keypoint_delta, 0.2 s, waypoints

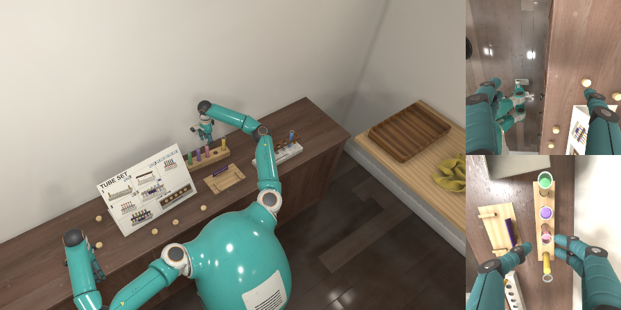R -119 1401 1244, -1 100 0, -51 -1 86, 34, tips 0 -26 146, 12 25 147, -12 25 146. L -545 1406 570, 1 100 1, -57 0 82, 126, tips 0 75 145, 12 -74 147, -12 -74 147. Base. Camera 2382, 1 77 63, 100 -2 0

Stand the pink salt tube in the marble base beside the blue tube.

R501526504t500500500i500500500m500501501 L500500500501500501498500499 B500500500
